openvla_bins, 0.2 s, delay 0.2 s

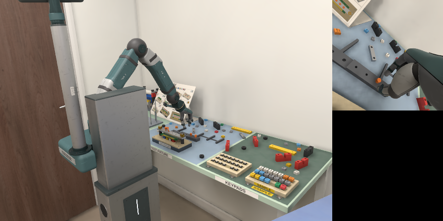R 128 93 1572, 5 95 29, 78 -22 59, 14, tips 15 27 124, 15 68 126, 6 44 74. Base. Camera 1518, -6 -95 -30

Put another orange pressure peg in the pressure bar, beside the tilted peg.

129 129 128 128 128 128 37 128 128 128 128 128 128 128 128 128 128 128 128
